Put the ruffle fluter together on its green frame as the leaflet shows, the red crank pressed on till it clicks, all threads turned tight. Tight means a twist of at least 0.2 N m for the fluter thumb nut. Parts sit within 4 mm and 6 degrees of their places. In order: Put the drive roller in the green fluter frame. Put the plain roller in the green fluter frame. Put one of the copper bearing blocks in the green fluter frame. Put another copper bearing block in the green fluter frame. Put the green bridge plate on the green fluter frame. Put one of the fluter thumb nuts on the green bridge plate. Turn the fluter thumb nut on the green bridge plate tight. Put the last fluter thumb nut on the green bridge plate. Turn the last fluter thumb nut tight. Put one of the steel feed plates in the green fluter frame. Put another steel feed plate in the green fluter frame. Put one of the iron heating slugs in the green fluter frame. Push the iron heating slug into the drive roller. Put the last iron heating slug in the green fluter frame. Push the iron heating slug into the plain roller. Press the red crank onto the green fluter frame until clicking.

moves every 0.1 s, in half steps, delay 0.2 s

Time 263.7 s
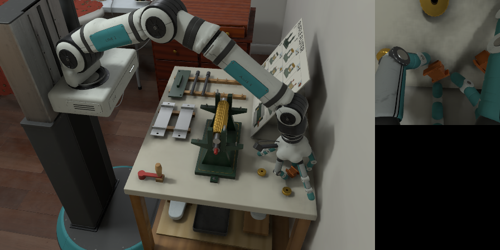C542 R572702423517599500585485551046t500469647i611464630m518525647r482525647l389464631e480591460

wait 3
Rt500504500m498497500r502497500l498499498
Rt500505500m497496500r503496500
Rt500505500m497496500r503496500
Rt500505500m497496500r503496500
Rt500505500m497496500r503496500
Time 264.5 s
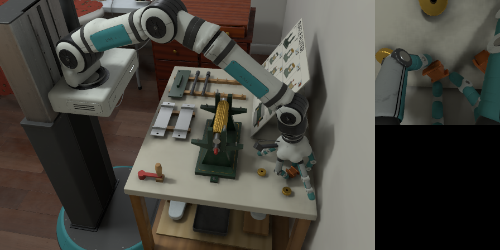C542 R573702423517599500585485551039t500473647i611464630m516522647r484523647l389464631e480591460

Rt500505500m497496500r503496500
Rt500501500m497495500r503495500
Rt500499500m496495500r503495500
Rt500505498i501500499m498497498r502497498
Rt500512494i499500501m496494495r504494495l501500501
